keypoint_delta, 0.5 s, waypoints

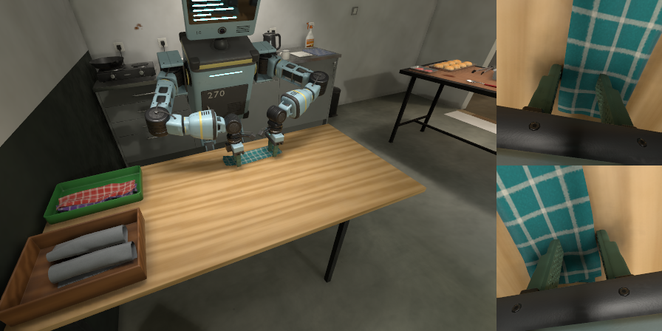R -79 667 954, 3 100 6, 35 5 -93, 41. L 99 666 1029, -7 100 3, -37 -6 93, 42. Base. Camera 681, -2 59 81, 100 4 0

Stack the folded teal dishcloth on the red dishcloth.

R498503507504500488492500521 L497503509504501485491500519 B500500500
